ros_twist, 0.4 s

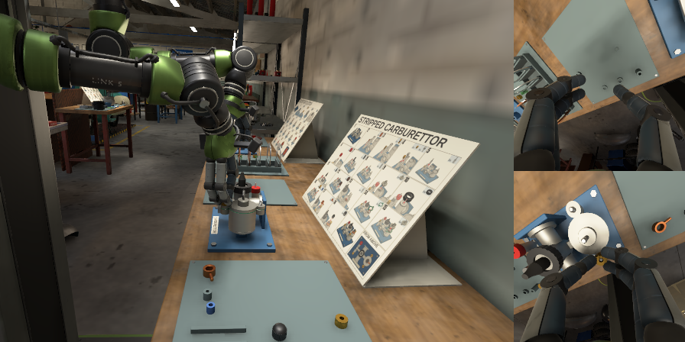R 375 -55 98, 9 0 -100, -38 -92 -3, 7, tips 0 -12 145, 12 11 146, -12 12 145. L 396 238 145, 15 18 -97, -62 -75 -23, 40, tips 0 29 146, 12 -28 146, -12 -28 146. Base. Camera 388 -641 331, 8 96 -28, 100 -7 6

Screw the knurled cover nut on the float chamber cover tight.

right_twist: {linear: {x: 0.001, y: 0.000, z: 0.003}, angular: {x: 0.10, y: 0.01, z: -0.92}}
right_gripper: {position: 0.000}
right_thumb: {thumb_x: 0.000, thumb_y: 0.000, thumb_z: 0.000}
right_index: {index_x: 0.000, index_y: 0.000, index_z: 0.000}
right_middle: {middle_x: 0.000, middle_y: 0.000, middle_z: 0.000}
left_twist: {linear: {x: 0.000, y: 0.000, z: 0.000}, angular: {x: 0.00, y: 0.00, z: 0.00}}
left_gripper: {position: 0.040}
left_thumb: {thumb_x: 0.000, thumb_y: 0.000, thumb_z: 0.000}
left_index: {index_x: 0.000, index_y: 0.000, index_z: 0.000}
left_middle: {middle_x: 0.000, middle_y: 0.000, middle_z: 0.000}
cmd_vel: {linear: {x: 0.000, y: 0.000}, angular: {z: 0.000}}
